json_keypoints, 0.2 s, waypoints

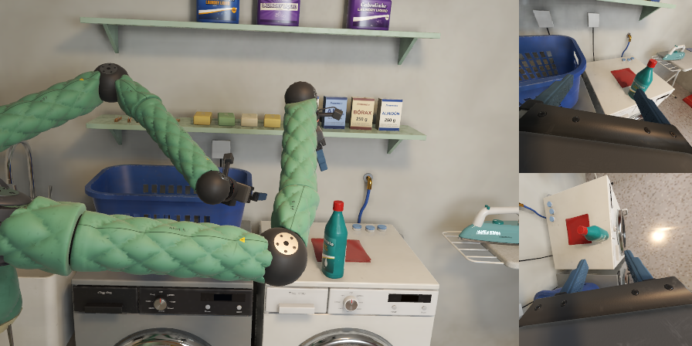R 943 -352 448, 44 -7 -90, -59 -77 -23, 66. L 800 -193 343, 90 31 -30, 28 -95 -12, 110. Camera -181 -1146 786, 71 65 -27, 68 -73 4
{"right": {"points": [890.1, -344.3, 555.2, 968.2, -318.8, 457.7, 917.2, -385.6, 437.6]}, "left": {"points": [692.1, -229.8, 379.7, 818.8, -254.7, 335.5, 782.0, -131.0, 351.5]}}

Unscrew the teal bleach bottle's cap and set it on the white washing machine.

{"right": {"points": [966.6, -308.3, 516.0, 1038.7, -305.5, 410.9, 973.2, -360.5, 399.9]}, "left": {"points": [761.0, -262.1, 317.5, 885.9, -298.1, 275.8, 858.6, -171.5, 287.8]}}
